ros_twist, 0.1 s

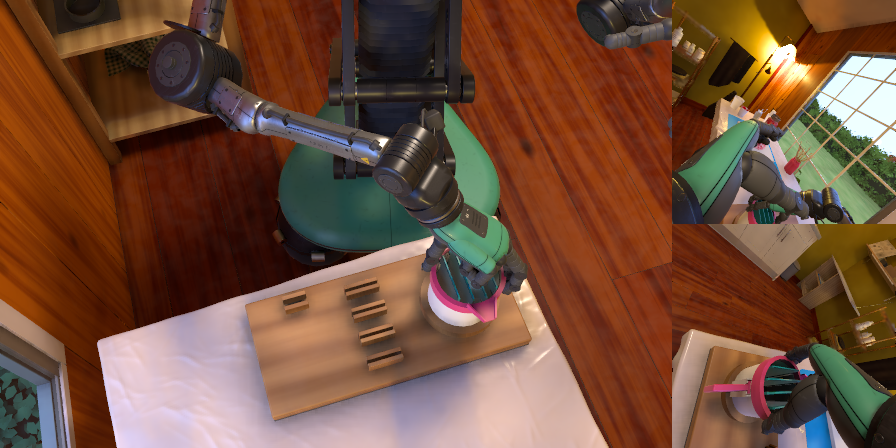R 546 60 874, 23 -8 -97, 24 97 -2, 90, tips 15 -4 125, 24 102 125, 6 101 126, -10 42 56, -22 41 51. L 439 217 1143, 35 -93 -13, -93 -33 -17, 96, tips 15 12 123, 21 -106 124, 4 -106 125, -13 -107 122, -28 -104 102. Camera 880 -89 1716, -44 -3 -90, 0 100 -3

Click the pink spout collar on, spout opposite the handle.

right_twist: {linear: {x: 0.001, y: 0.000, z: 0.000}, angular: {x: 0.00, y: 0.00, z: 0.00}}
right_gripper: {position: 0.076}
right_thumb: {thumb_x: 0.000, thumb_y: 0.000, thumb_z: 0.000}
right_index: {index_x: 0.000, index_y: 0.000, index_z: 0.000}
right_middle: {middle_x: 0.000, middle_y: 0.000, middle_z: 0.000}
right_ring: {ring_x: 0.000, ring_y: 0.000, ring_z: 0.000}
right_little: {little_x: 0.000, little_y: 0.000, little_z: 0.000}
left_twist: {linear: {x: 0.001, y: 0.000, z: 0.000}, angular: {x: 0.00, y: 0.00, z: 0.00}}
left_gripper: {position: 0.096}
left_thumb: {thumb_x: 0.000, thumb_y: 0.000, thumb_z: 0.000}
left_index: {index_x: 0.000, index_y: 0.000, index_z: 0.000}
left_middle: {middle_x: 0.000, middle_y: 0.000, middle_z: 0.000}
left_ring: {ring_x: 0.000, ring_y: 0.000, ring_z: 0.000}
left_little: {little_x: 0.000, little_y: 0.000, little_z: 0.000}
